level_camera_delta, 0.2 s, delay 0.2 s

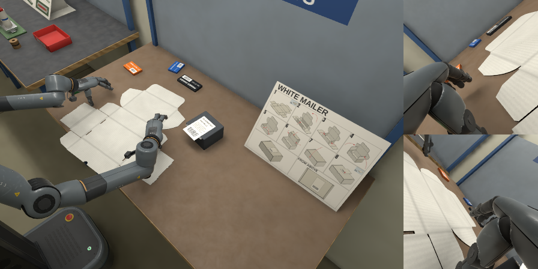R -185 908 742, 17 85 50, -7 -49 87, 96, tips 16 -12 122, 29 106 123, 6 107 125, -18 107 121. L -490 922 985, 19 96 20, -67 28 -69, 96, tips 19 12 122, 29 -106 123, 6 -107 125, -18 -107 121. Base. Camera 1811, 0 78 63, 100 0 0

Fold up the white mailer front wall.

R440501480501508501500t502499500i500500500m500500500r500500500 L457504501501508500500t498503499i500500500m500500500 B500500500
